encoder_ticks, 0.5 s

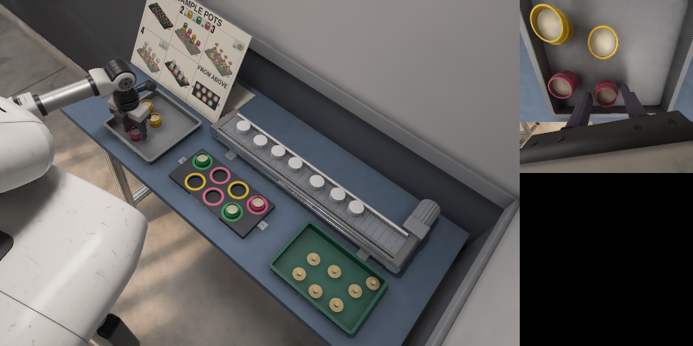R joints -83 92 87 115 87 92 152, 643 192 31, 0 0 -100, -6 -100 0, 50. Torso joints 625. Base. Camera 39 -418 1004, 54 18 -82, 42 -91 8
1104,3098,3039,3353,3033,3092,3776,50,625,0,0,2048

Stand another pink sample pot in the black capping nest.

1104,3101,3035,3352,3029,3094,3776,28,625,0,0,2048
